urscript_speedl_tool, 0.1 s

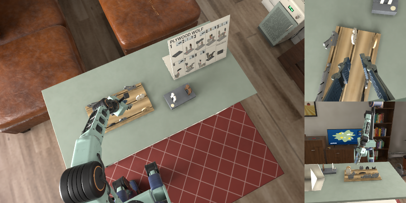R -147 1000 259, 23 92 30, 79 0 -61, 30. Base. Camera 1153, 0 96 26, 100 0 0

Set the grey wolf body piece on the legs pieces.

speedl(in_tool([-0.176, -0.121, -0.029, -0.29, 0.33, 0.58]), a=5)
rq_move(200)
set_base([0.000, 0.000, 0.00])
